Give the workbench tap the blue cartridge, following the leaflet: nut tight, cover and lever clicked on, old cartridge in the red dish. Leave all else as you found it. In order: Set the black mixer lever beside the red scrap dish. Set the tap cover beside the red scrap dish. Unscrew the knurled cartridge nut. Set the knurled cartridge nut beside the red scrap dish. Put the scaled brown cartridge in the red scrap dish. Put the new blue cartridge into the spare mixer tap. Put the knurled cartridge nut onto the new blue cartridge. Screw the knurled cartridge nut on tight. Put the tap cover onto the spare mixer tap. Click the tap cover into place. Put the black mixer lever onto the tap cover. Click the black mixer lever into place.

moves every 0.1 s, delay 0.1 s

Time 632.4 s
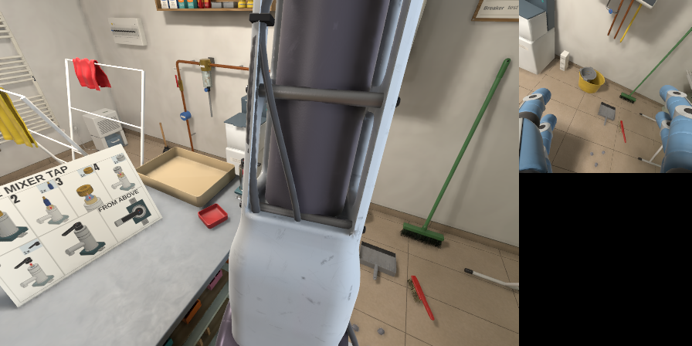C535 R556565418540553575590461480126t518426647i518574647m482574647r482426647e510472300

hold
R495502503499499500500t500504500i500496500m500496500r500504500
R486504507498496501500t500507500i500493500m500493500r500507500
R474511512496493502500t500510500i500490500m500490500r500510500
R463518517493490503500t500510500i500490500m500490500r500510500
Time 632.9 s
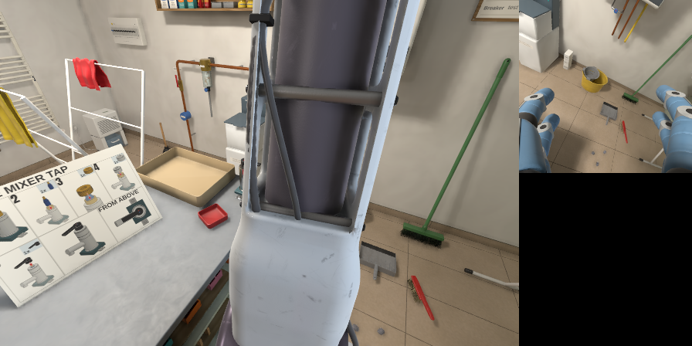C535 R552566420536555575591462484120t518432647i518568647m482568647r482432647e510473301

R455525522490487504500t500509500i500490500m500490500r500510500
R453529523489485505500t500507500i500490500m500490500r500510500
R455530522489484506500t500505500i500489500m500489500r500511500
R459528521489483508500t500505500i500489500m500489500r500511500
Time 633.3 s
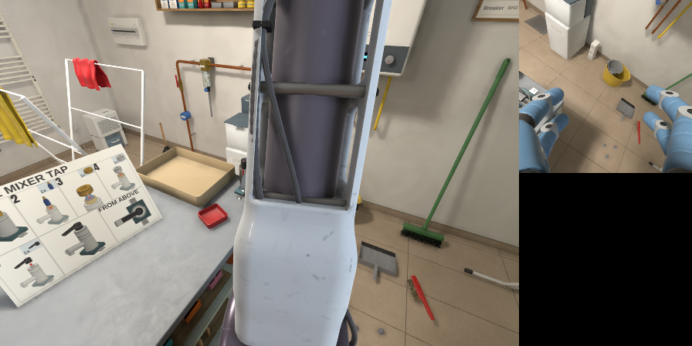C535 R530580430515569571594468512094t518444647i518554647m482554647r482446647e509476314

R461526521489483509500t500506500i500489500m500489500r500511500
R460523523491481511500t500507500i500489500m500489500r500511500
R457521525494479512500t500508500i500489500m500489500r500511500
R455519528498478514500t500508500i500496500m500496500r500504500
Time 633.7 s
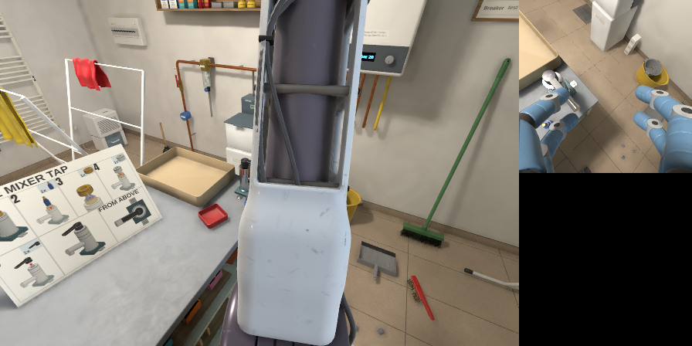C535 R513590438490578562591483537076t518450647i518542647m482542647r482458647e510481324

R452519529502478516500t500509500i500495500m500495500r500505500
R453520527505479515500t500509500i500496500m500496500r500504500
R457521524507482513500t500504500
R468518518507487510500t500504500
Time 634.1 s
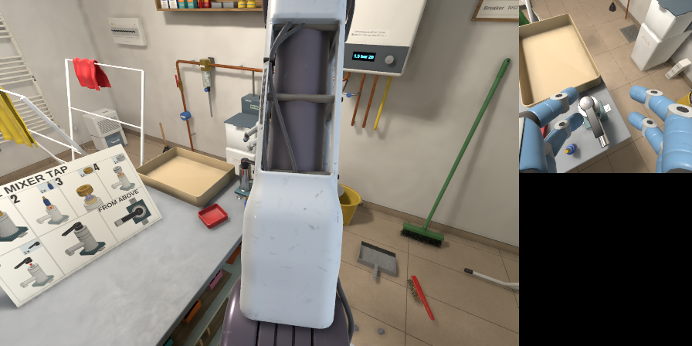C535 R491599449456571555577498564059t518461647i518536647m482536647r482464647e511492341

R479513511506491507500t500503499i500495499m500495499r500505499
R489507505504495504500t500508499i500488498m500488498r500512498
R495504503t500502500i500501500m500501500r500499500
Ri500504500m500504500r500496500
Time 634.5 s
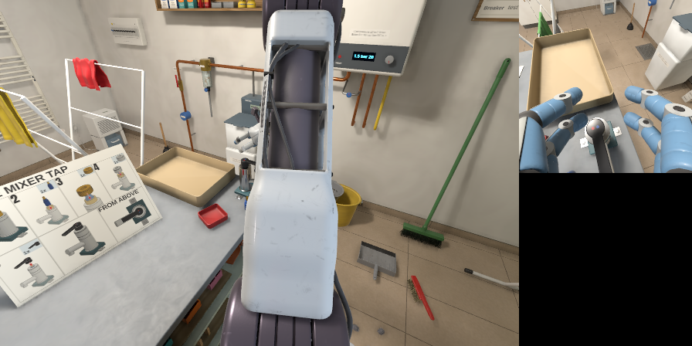C535 R482604454444563554569500572045t518467646i518529646m482529646r482471646e511500351

hold
Ri500503500m500503500r500497500
R500500500
R499500499
R496501494500499500500
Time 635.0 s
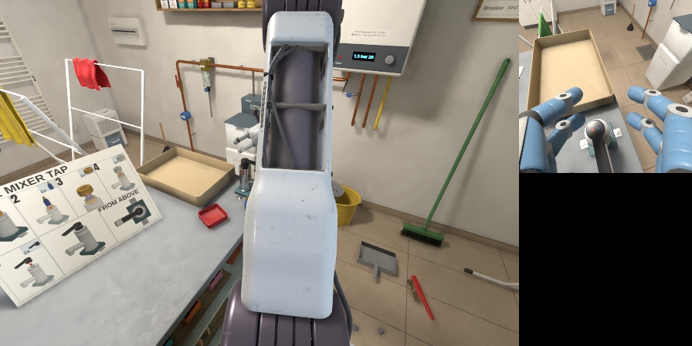C535 R482604454444563554569500572053t518465647i518535646m482535646r482465646e511500351

R493502489500498500500
R494510490
R497520495
R499525498
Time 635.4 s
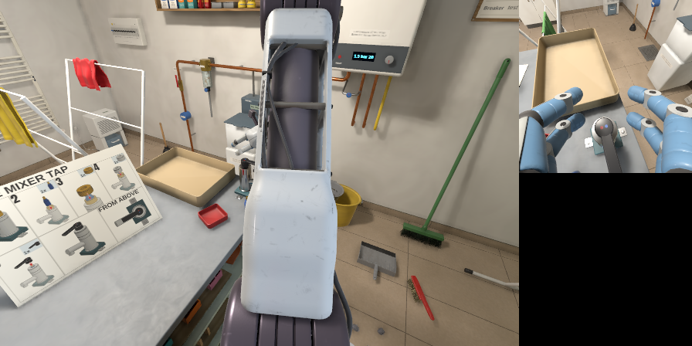C535 R480607450443563553568500574053t518465647i518535646m482535646r482465646e510501352

R500524499
R500520499
R500515500
R500509500
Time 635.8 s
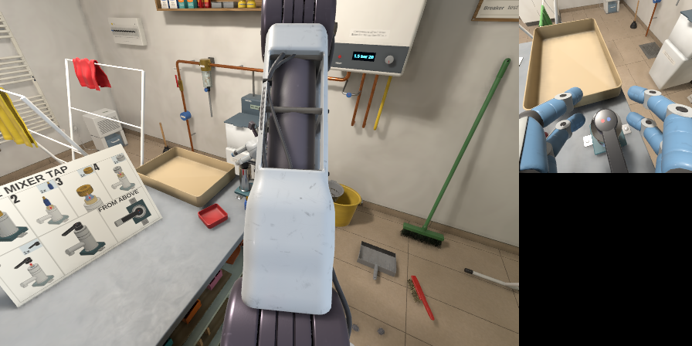C535 R480616450443563553568500574053t518465647i518535646m482535646r482465646e511506356

R500505500
hold
hold
hold
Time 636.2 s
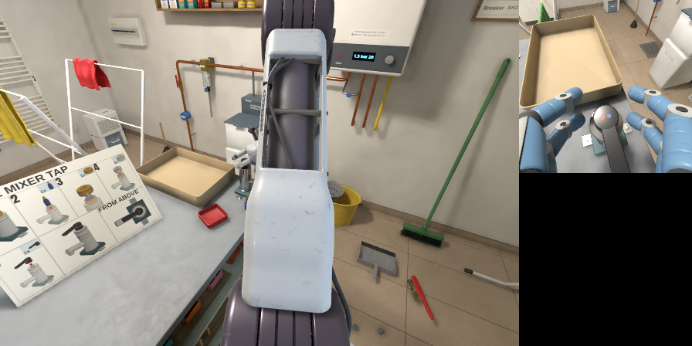C535 R480618450443563553568500574053t518465647i518535646m482535646r482465646e511506357

Rm500488501r500512501
Rm500484498r500516498
Rm500482496r500518496
Rm500482494r500518494
Rm500482493r500518493
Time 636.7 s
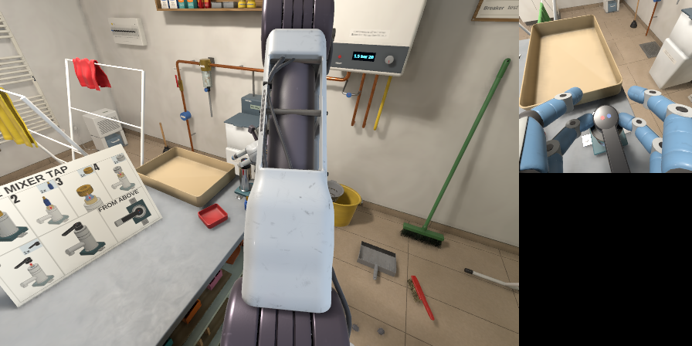C535 R480619450443563553568500574053t518465647i518535646m482521645r482480645e511506357

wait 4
R501499500
R501498500
R501497500
R500496500
hold
R501496500
R500498500
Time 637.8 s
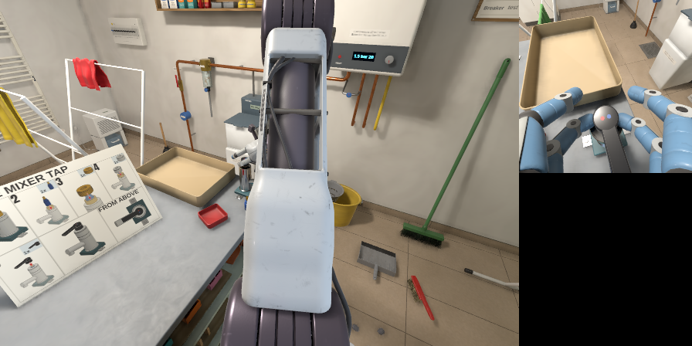C535 R480617450443562553568500574053t518465647i518535646m482520645r482480645e511506357

R500496500
R499488499
R496481496500499500500
R481484486500497500500
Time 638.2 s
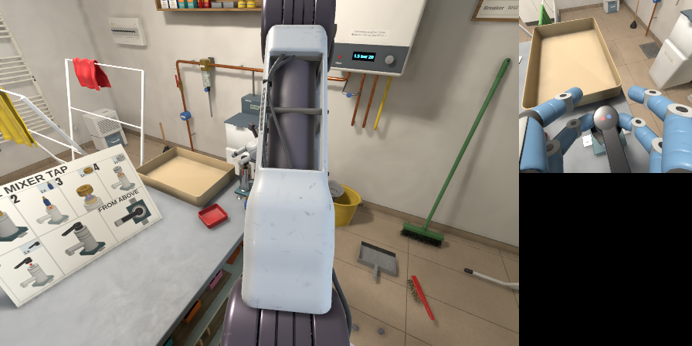C535 R480613450443562553568500574053t518465647i518535646m482520645r482480645e510503354

R465491476499496500500
R456501468499494500500
R454509466500493500500
R453515466500492500500
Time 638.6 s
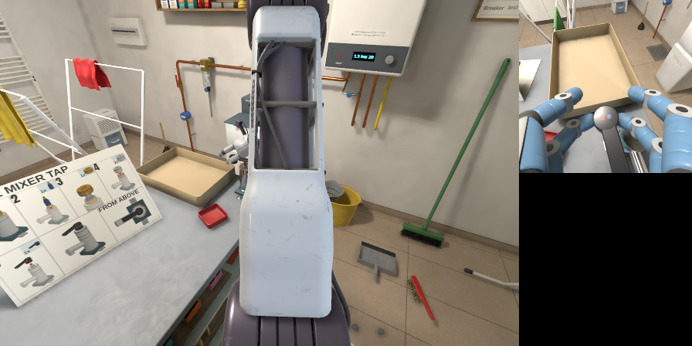C535 R464611438439563548562500578053t518465647i518535646m482520645r482480645e502498349

R453519466500491500500
R455523468500491500500
R457527469500491500500
R458530469500491500500
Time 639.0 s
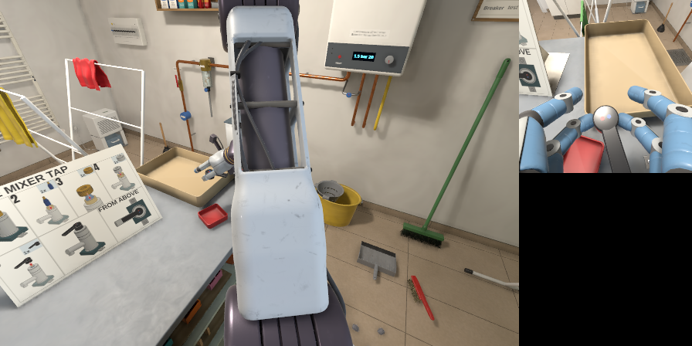C535 R444620424434563540552500586053t518465647i518535646m482520645r482480645e491500351

R459533470500491500500
R460534471500491501500
R462536472500493501500
R468536476500494500500
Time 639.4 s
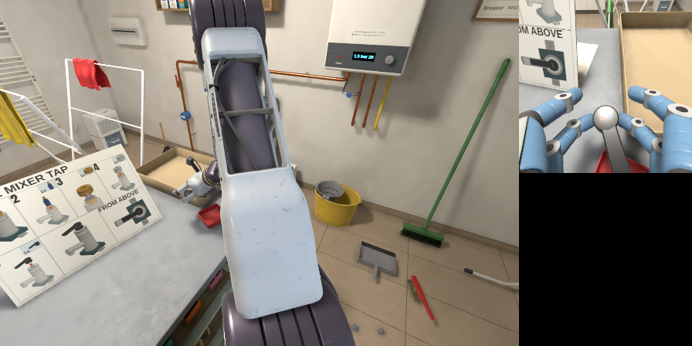C535 R426635410429563531540500592053t518465647i518535646m482520645r482480645e479510357

R475535481500495500500
R486530489
R494523496500499500500
R499513499
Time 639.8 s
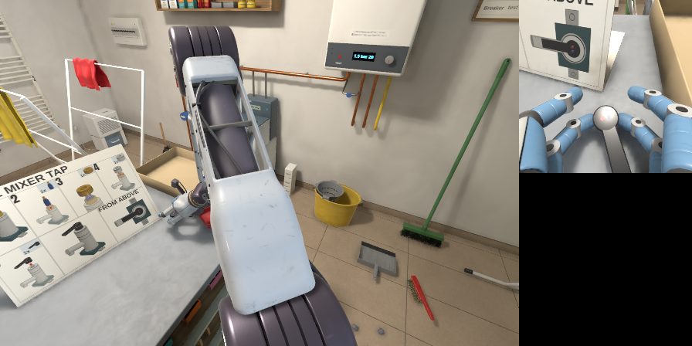C535 R417649403427563527535500594053t518465647i518535646m482520645r482480645e472520362

R500507500
hold
hold
Rm500505500r500495500
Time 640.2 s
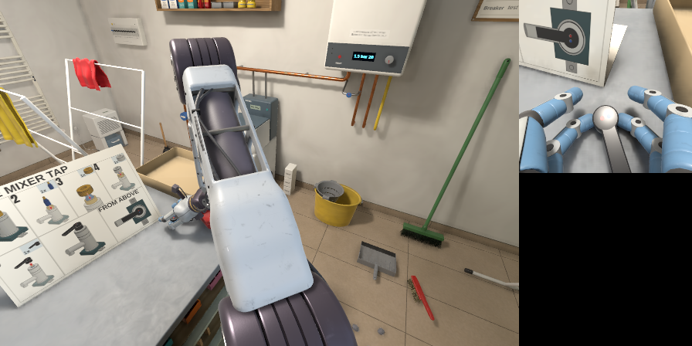C535 R416652403427563527535500594053t518465647i518535646m482520644r482480644e471522363

Rm500511499r500489499
hold
Rm500512500r500488500
Rm500507501r500493501
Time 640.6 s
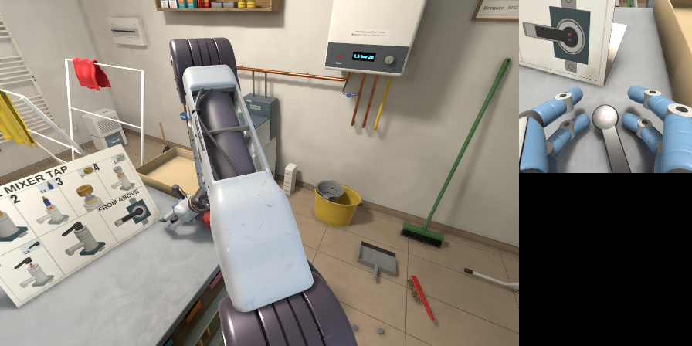C535 R416652403427563527535500594053t518465647i518535646m482529644r482471644e471522363

Rm500503502r500497502
Rm500500502r500500502
Rr500502502
hold
Rm500499501
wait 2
R500490500t500497500i500503500m500504500r500495500
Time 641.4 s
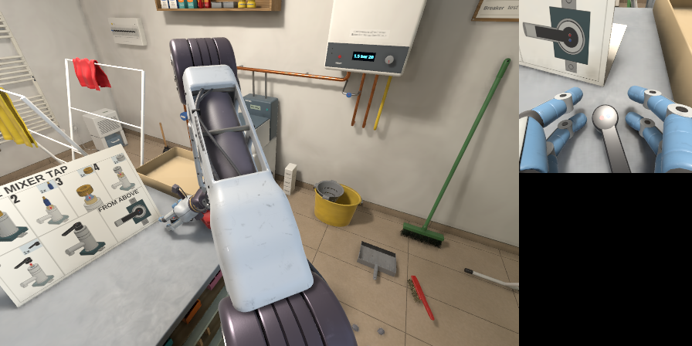C535 R416652403427563527535500594053t518465647i518535646m482533647r482467647e471522363

R501478501t500494500i500506500m500508500r500492500
R508467506500502500500t500492500i500508500m500509500r500490500
R516460512499503500500m500507500
R527458519499505500500
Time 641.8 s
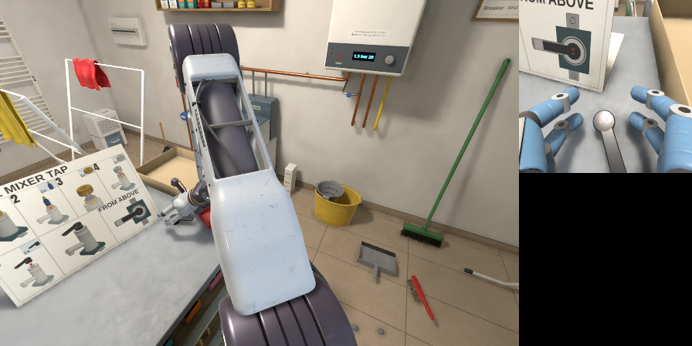C535 R419641405428563529537500593066t518459647i518541646m482540647r482459647e476511357

R534461524500506500500
R537462527500507500500
R537463528500508500500
R539467529500508500500
